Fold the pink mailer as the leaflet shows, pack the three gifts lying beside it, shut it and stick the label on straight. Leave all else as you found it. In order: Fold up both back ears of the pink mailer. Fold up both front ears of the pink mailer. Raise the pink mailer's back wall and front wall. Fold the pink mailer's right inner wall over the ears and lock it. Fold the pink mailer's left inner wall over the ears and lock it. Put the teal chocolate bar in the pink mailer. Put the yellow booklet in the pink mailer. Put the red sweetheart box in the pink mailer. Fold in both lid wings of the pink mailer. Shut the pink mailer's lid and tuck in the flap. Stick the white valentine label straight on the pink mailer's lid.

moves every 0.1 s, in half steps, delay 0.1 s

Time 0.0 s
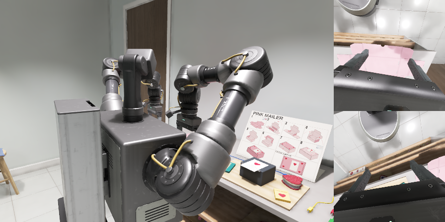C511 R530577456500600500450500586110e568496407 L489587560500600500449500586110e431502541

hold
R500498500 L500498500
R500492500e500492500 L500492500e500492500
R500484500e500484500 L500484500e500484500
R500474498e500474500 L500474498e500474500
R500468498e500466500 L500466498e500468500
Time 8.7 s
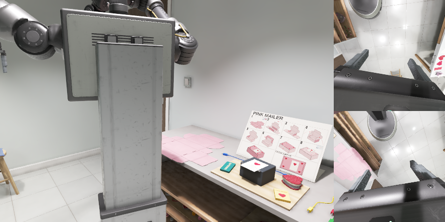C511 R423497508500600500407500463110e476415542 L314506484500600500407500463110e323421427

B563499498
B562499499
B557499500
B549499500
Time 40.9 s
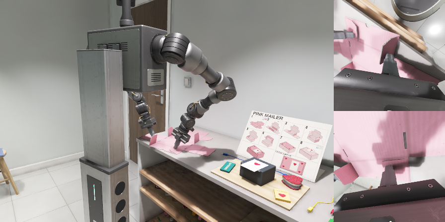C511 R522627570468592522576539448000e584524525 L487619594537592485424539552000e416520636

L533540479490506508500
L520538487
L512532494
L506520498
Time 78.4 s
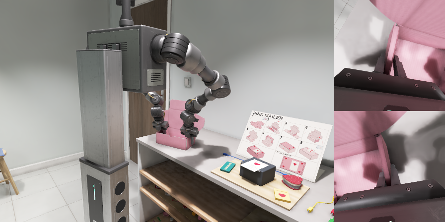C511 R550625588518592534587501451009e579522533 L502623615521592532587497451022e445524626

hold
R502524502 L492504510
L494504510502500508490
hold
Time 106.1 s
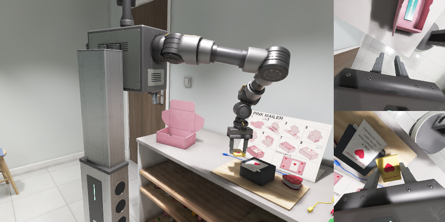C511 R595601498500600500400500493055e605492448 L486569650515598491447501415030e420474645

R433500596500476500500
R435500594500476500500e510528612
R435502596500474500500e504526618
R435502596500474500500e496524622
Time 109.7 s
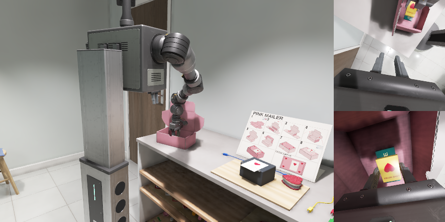C511 R524625602500600500446500416055e546520557 L485569650515598491447501415030e420474645

hold
hold
hold
hold
R500486498
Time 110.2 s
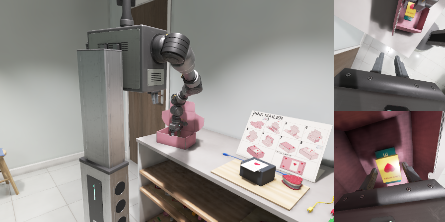C511 R524626602500600500446500416070e545521557 L485569650515598491447501415030e420474645

R500470498
R500440500
R502416500e544444509
R508398494
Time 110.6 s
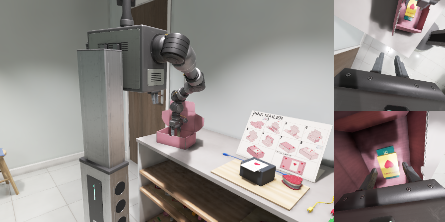C511 R524615602500600500446500416070e552514558 L485569650515598491447501415030e420474645

R515400481498504500505
R541428459498508500500
R566464434500512500509
R583490417500516500500
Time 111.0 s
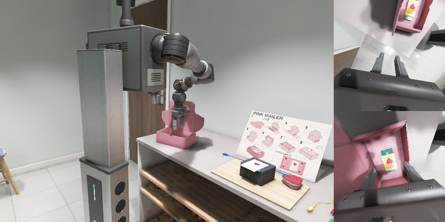C511 R529601597500600500443500418079e562506556 L485569650515598491447501415030e420474645

R585498413500518502504e594496425
R585502413498516502500e586494423
R583502415498516500505e579494417
R581502417498516500500e573496414
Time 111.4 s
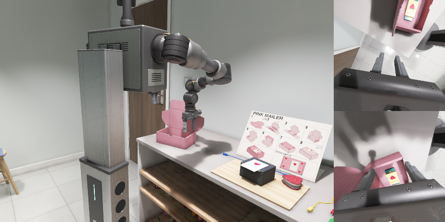C511 R547600580500600500434500425088e581505541 L486569650515598491447501415030e420474645

R581502417500516500504e567492410
R583502415500516500500
R583502415500516500504
R581502415498516500500
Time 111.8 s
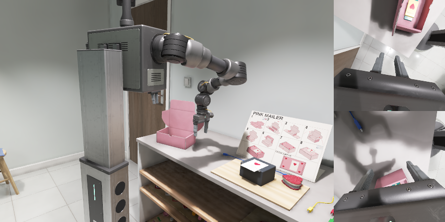C511 R565601561500600500425500434096e598503517 L485569650515598491447501415030e420474645

R581502417498516500507
R581500417500516500500
R583500415500516500500
R583500415500516500500e525480401
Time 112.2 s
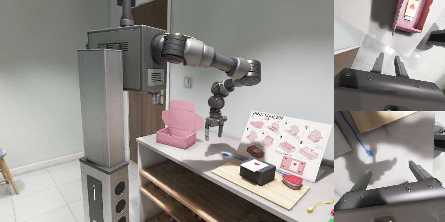C511 R580601546500600500419500442103e604502502 L485569650515598491447501415030e420474645

R583502417500516500500e519476407
R583500417500516500500
R581500417500516500500
R581500417500516500500
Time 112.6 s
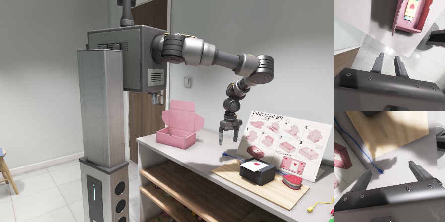C511 R597601529500600500413499451103e608498482 L486569650515598491447501415030e420474645

R583500417500516498500
R583498415500516498500
R581500415500516500500
R583500417500518500500
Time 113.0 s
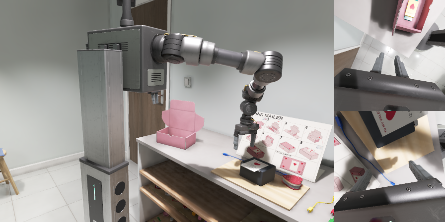C511 R614601513500600500408500461103e608495466 L485569650515598491447501415030e420474645

R583500417500518500500e495484458
R581498417500516500500
R581498417500516498500
R581500417500516498500
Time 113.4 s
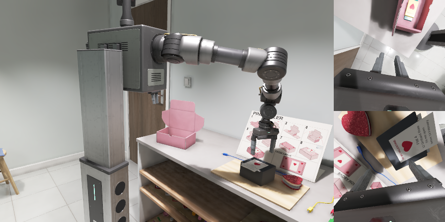C511 R631601496499600500404499473103e607492456 L485569650515598491447501415030e420474645

R581500417500516500500
R583500415500516500500
R580504421500516498500
R564528438498512498500
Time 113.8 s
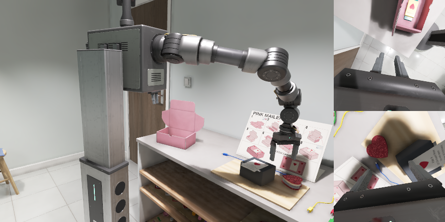C511 R647601479499600500401499484103e606492453 L485569650515598492447501415030e420474645

R543552457498508498500
R521556479
R508542494
R500522500500500500500
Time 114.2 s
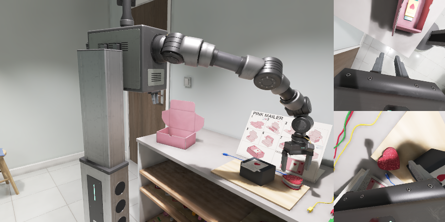C511 R655610471500600500401500488103e606501460 L486569650515598491447501415030e420474645

hold
hold
hold
hold
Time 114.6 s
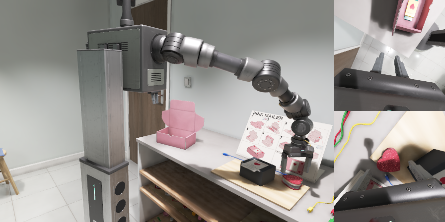C511 R655612471500600500401500489103e606503462 L485569650515598491447501415030e420474645

R502510498500498500500
R504522494500496498500
R502532494500494498500
R502538496500494500497
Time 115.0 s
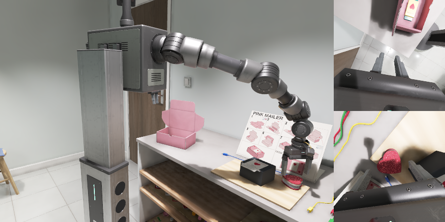C511 R655616470500600500401500486103e605507464 L485569650515598491447501415030e420474645

R502540498
R500540500e489540528
R500534498500500498497e489534518
R500526500e489532516
